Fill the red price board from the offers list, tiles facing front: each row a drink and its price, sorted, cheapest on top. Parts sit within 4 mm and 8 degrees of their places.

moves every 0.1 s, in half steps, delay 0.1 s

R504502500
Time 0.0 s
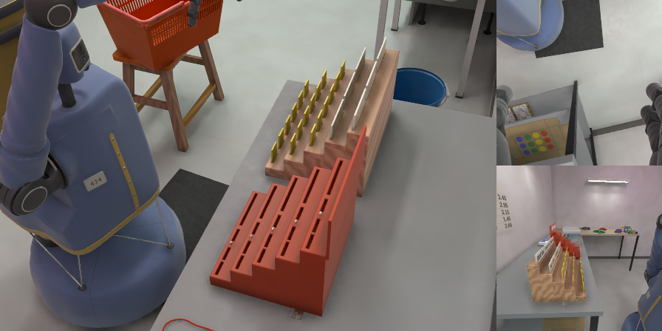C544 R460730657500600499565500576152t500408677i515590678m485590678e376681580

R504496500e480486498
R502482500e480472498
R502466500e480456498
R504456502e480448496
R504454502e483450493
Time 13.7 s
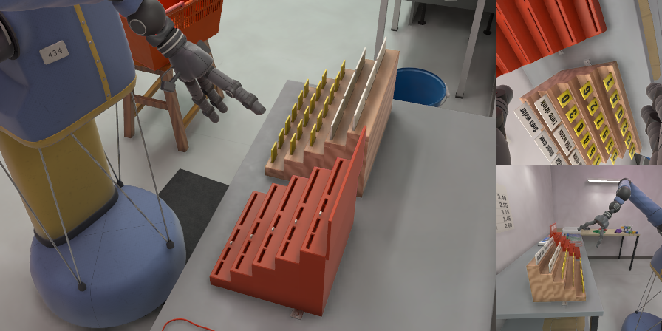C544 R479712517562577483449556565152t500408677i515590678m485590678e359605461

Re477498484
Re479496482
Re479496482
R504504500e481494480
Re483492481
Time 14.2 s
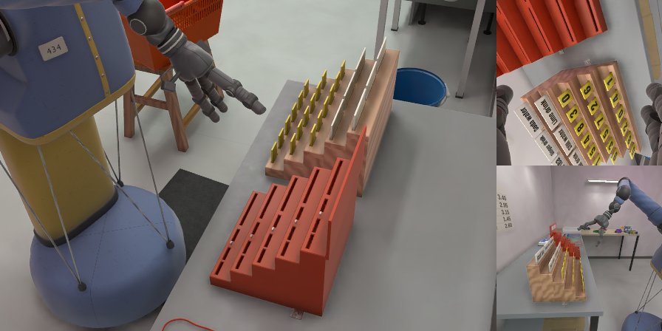C544 R479712517562577483449556565152t500408677i515590678m485590678e361603460

Re486490479
R502504500e488488479
Re490484477
Re492484477
Re494484477
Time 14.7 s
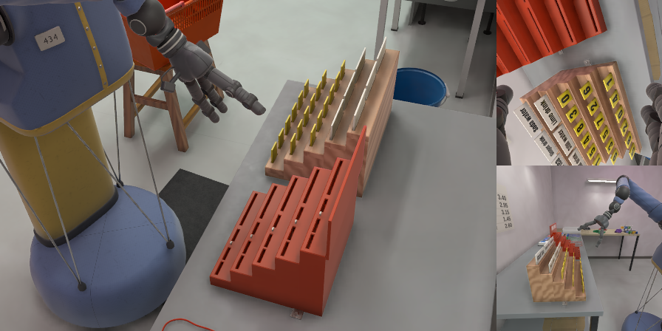C544 R479712517562577483449556565152t500408677i515590678m485590678e366599459

Re494484477
Re494484477
Re494486477
Re492486477
Re492488475
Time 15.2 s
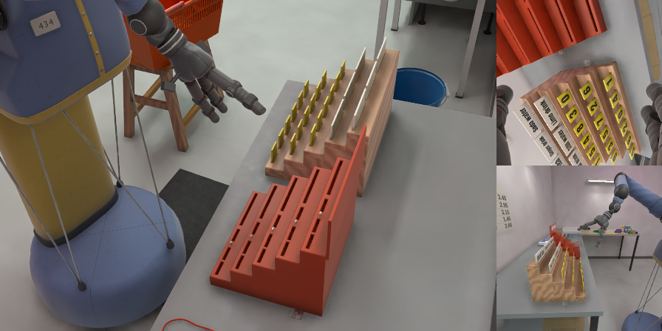C544 R479712517562577483449556565152t500408677i515590678m485590678e372594457

Re494488475
Re494486477
R504504500e494486477
Re494488477
Re494488475
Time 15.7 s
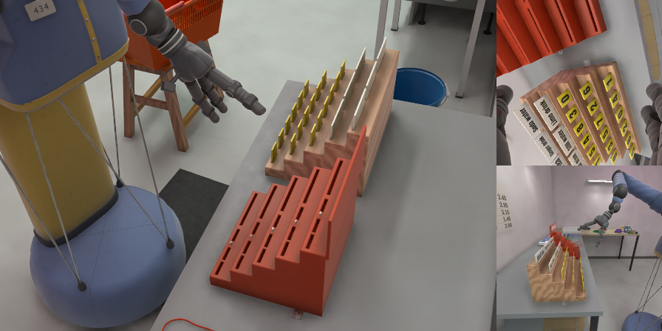C544 R479712517562577483449556565152t500408677i515590678m485590678e378590455

Re494488475
Re494488475
Re492490475
R504500500e490490477
Re490492477
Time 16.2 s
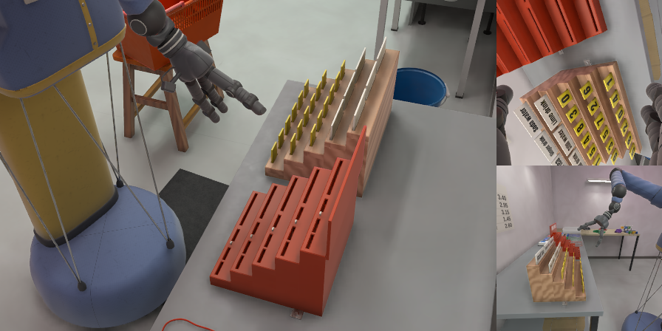C544 R479712517562577483449556565152t500408677i515590678m485590678e383586453

Re490490477
Re490492477
Re486494479
Re482498478
hold
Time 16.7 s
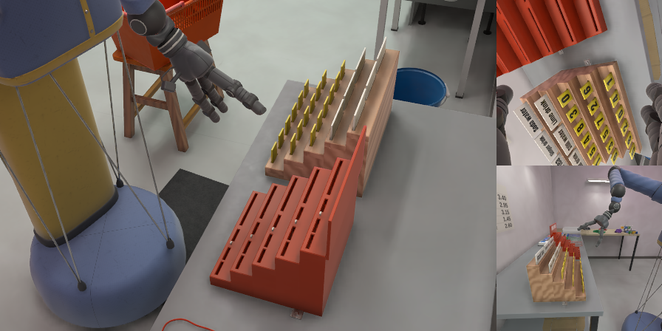C544 R479712517562577483449556565152t500408677i515590678m485590678e387584452

R502500500e476498480
Re473498482
hold
R504504500502500500500
hold
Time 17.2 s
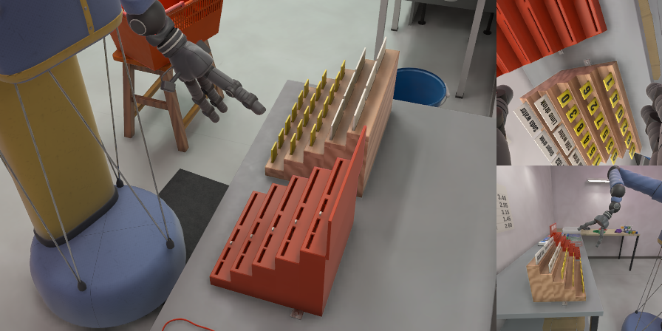C544 R479712517562577483449556565152t500408677i515590678m485590678e387584452

hold
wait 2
R502502498
R500502494 B499501501
R499502492500502500500 B499502503
R497502490 B498503503
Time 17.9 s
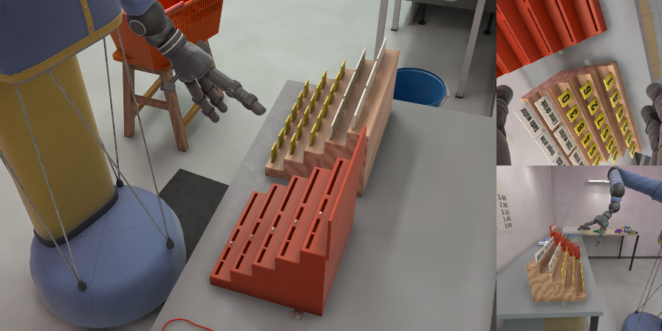C544 R479712516562577484449555566152t500408677i515590678m485590678e387584451

R497502486 B498504504
R495504482500502500500 B497504504
R496502480 B497505505
R494502475500502500500e452502476 B496506506
R492502473498504500500e448500472 B496506507
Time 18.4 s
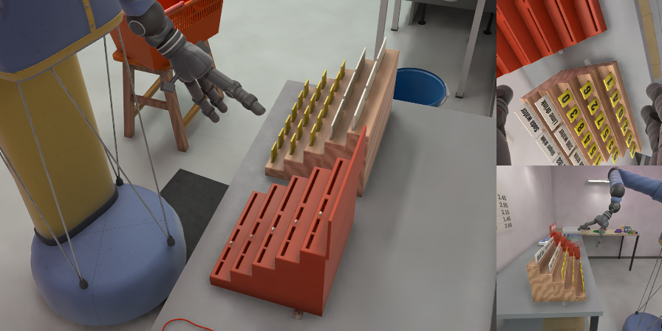C544 R479712517562577484449555566152t500408677i515590678m485590678e385585452

R490502471e444506469 B496506508
R489504467500504502500 B496507508
R489502463 B495509509
R489504463500504500500 B494509509
R487502463500504500500 B494509510
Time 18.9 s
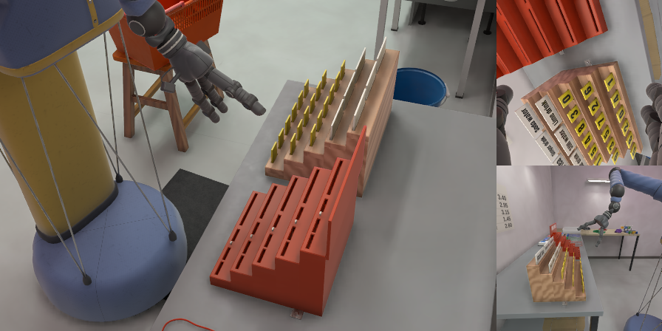C544 R479712516562577483449556565152t500408677i515590678m485590678e382587452

R485502459500506500500e423512462 B494510511
R484502455e420510466 B493511511
R484504455500504502500e417514461 B493511511
R482502452500506500500e413520459 B493511512
R482502448500506500500 B492512513
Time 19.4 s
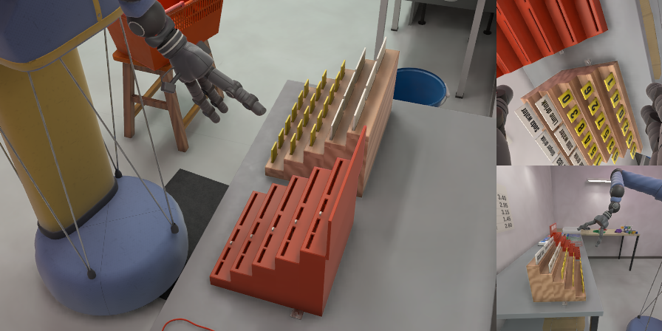C544 R479712516562577483449555566152t500408677i515590678m485590678e377588454

R480502446500506500500 B492512514
R480502446500506500500 B492512514
R478502446500506500500e403522462 B492513514
R478504444498506502500 B491514514
R479502442498506502500 B491514515
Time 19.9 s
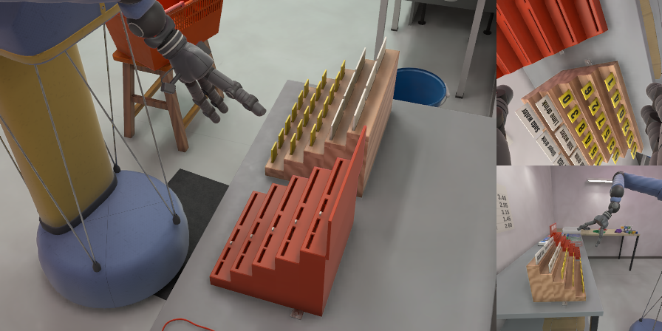C544 R479712516562577483449556566152t500408677i515590678m485590678e371592456

R479502442500506500500 B491514516
R477502438500506500500e387532463 B491514516
R475502436500506500500e386532467 B490514516
R475502436500508500500e390534469 B490515516
R475506432500508500500e388536469 B490517517
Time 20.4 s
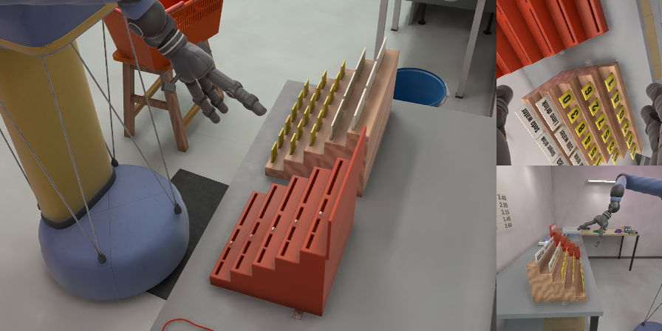C544 R478711516562576483449556565152t500408677i515590678m485590678e361598458

R480512428500506502500e388536471 B490518517
R482514424500506502500e392534475 B491516517
R480512424500508500500e393530479 B491515517
R476506428500508500500e391526481 B490514516
R471502435500508500500e393528483 B490514516
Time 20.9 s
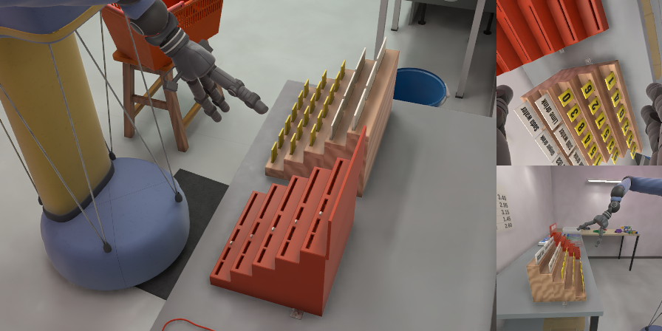C544 R480712516562577483449556565152t500408677i515590678m485590678e353606464

R471498439500508500500e397530486 B490514516
R477502438500506500500e397532488 B490515516
R479504436500506500500 B490515516
R477504436500508500500 B490515517
R475504436498508502500 B490515517
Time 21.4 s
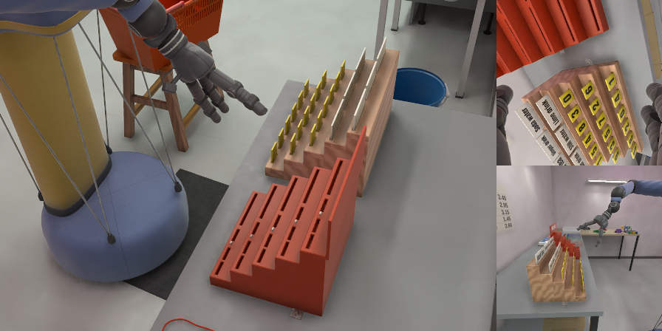C544 R480712516562577484449555566152t500408677i515590678m485590678e345613470

R475502438498506502500 B491514516
R477502438500506500500e398540496 B491514515
R477502440500506500500e400544496 B491514515
R477504442500508500500e404550496 B491514515
R478504444e406550499 B491514515
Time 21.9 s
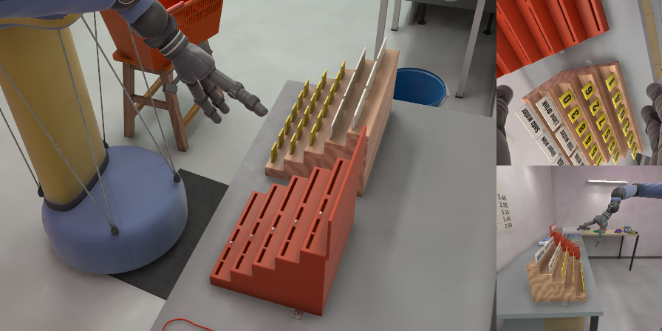C544 R480712516562577484448555565152t500408677i515590678m485590678e339620477

R481504442498506500500e410556499 B491514515
R478502446498506500500e412560499 B492513514
R478502448500506500500e410556501 B492512513
R482502448500506500500 B492512513
R482502450500506500500 B493512513
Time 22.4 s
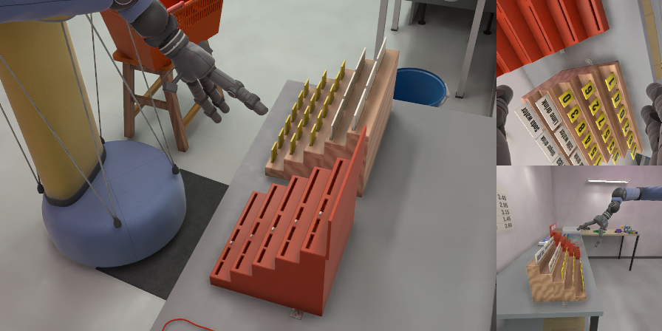C544 R480712516562576484449556565152t500408677i515590678m485590678e334628484

R484502455500506500500 B493511512
R485504457500506502500 B493510511
R485504457 B493510511
R487502459498504500500 B494510510
R487502463498504500500 B495509510
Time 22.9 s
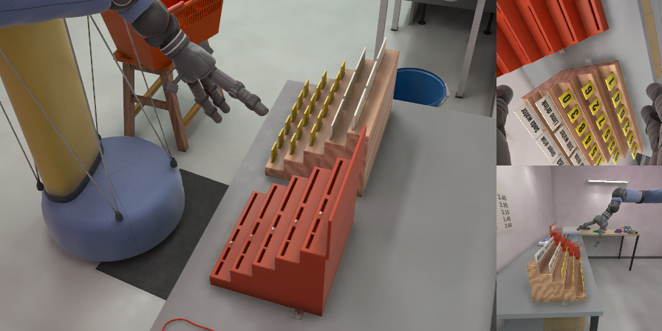C544 R480712516562577484449555565152t500408677i515590678m485590678e331636490

R489502467500504500500 B495508509
R490504469500504500500 B495508508
R490502471500504500500 B495507508
R492500475 B496506507
R492502475500502500500 B497506506
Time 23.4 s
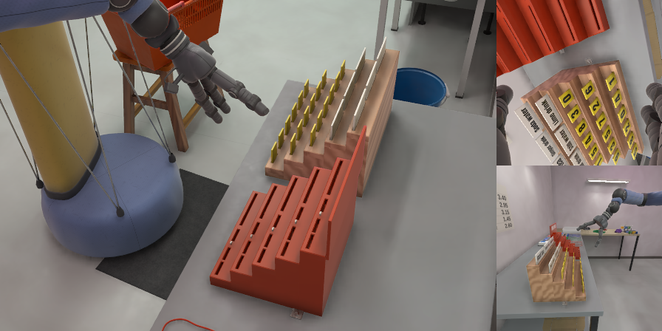C544 R481712516562576484449556565152t500408677i515590678m485590678e329641494

R494504477500504500500 B497505505
R493504481 B497504505
R493500483 B498503504
R493500485 B499503503
R495502488500502500500
